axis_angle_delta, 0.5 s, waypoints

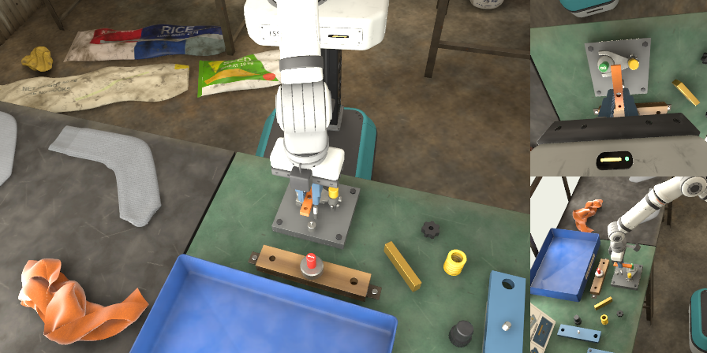R 647 125 96, -1 -1 -100, 12 99 -1, 15. Camera 1109 231 792, -56 -22 -80, -22 97 -12

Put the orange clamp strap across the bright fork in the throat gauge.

position: 0.0 1.0 -1.5; rotation: 0.29 0.02 -0.96 0.9; gripper: 0.0
